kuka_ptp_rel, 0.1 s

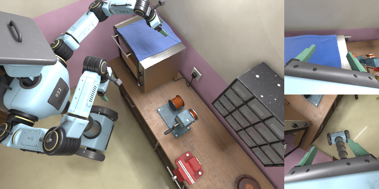R joints 113 2 -81 87 -69 99 -94, 355 73 1307, 4 3 -100, 4 -100 -3, 102. L joints 111 70 -89 85 70 -82 40, 539 540 1312, 55 28 -79, 45 -89 0, 102. Torso joints 417. Camera 619 -243 2037, -12 41 -91, 97 24 -2

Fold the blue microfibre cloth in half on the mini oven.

R: PTP_REL {A1 -0.30, A2 -0.81, A3 0.08, A4 0.24, A5 -2.33, A6 -1.99, A7 -1.67}
R: GRIP(93.1)
L: PTP_REL {A1 -0.38, A2 -0.33, A3 -0.03, A4 -0.77, A5 -0.05, A6 0.55, A7 -0.25}
L: GRIP(92.0)
